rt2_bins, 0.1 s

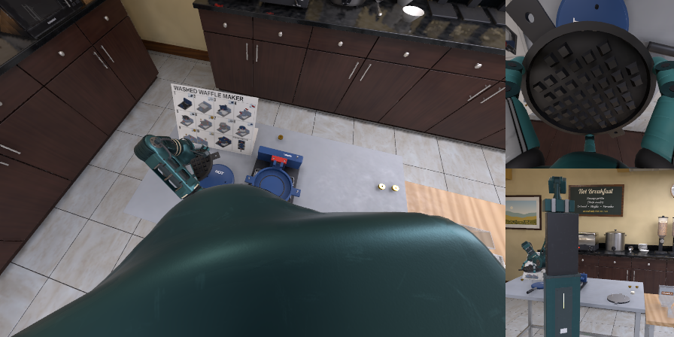R 482 136 153, 3 1 -100, -57 82 -1, 148, tips 0 -95 144, 82 47 145, -81 47 145. Base. Camera 90 -18 809, 41 -13 -90, -30 -95 0

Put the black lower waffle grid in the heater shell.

0 123 110 130 128 127 119 0 128 128 129 128 128 128 128 128 129 128 128 128
